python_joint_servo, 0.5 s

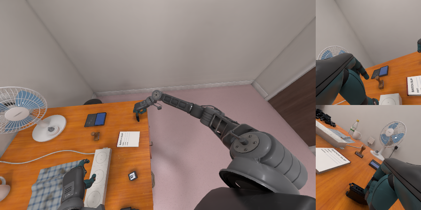R joints 22 42 -25 78 98 -53 -65, 584 -273 791, 17 31 -93, 54 76 35, 0, tips 21 44 80, 17 50 125, 6 44 74, -10 40 66. L joints 31 56 -54 141 11 -61 62, 453 97 964, 36 -22 -91, -87 28 -41, 32, tips 15 -14 124, 15 -80 126, 6 -43 75, -10 -41 66. Torso joints 330. Base. Head -50 54. Camera 207 -57 1485, 37 -45 -81, -77 -64 0
right.servo_j([0.376, 0.732, -0.428, 1.357, 1.712, -0.926, -1.142])
right.gripper.move(0.000)
right.move_thumb(0.021, 0.044, 0.080)
right.move_index(0.017, 0.050, 0.125)
right.move_middle(0.006, 0.044, 0.074)
right.move_ring(-0.010, 0.040, 0.066)
left.servo_j([0.542, 0.983, -0.935, 2.457, 0.191, -1.068, 1.085])
left.gripper.move(0.032)
left.move_thumb(0.015, -0.014, 0.124)
left.move_index(0.015, -0.080, 0.126)
left.move_middle(0.006, -0.043, 0.075)
left.move_ring(-0.010, -0.041, 0.066)
torso.move(0.330)
base.move(0.000, 0.000, 0.000)
head.move(-0.880, 0.950)

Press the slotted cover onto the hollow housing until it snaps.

right.servo_j([0.348, 0.726, -0.435, 1.349, 1.701, -0.913, -1.159])
right.move_index(0.018, 0.043, 0.123)
left.servo_j([0.540, 0.991, -0.933, 2.466, 0.193, -1.070, 1.087])
left.move_thumb(0.015, -0.015, 0.124)
left.move_index(0.015, -0.080, 0.125)
left.move_middle(0.006, -0.043, 0.074)
torso.move(0.329)
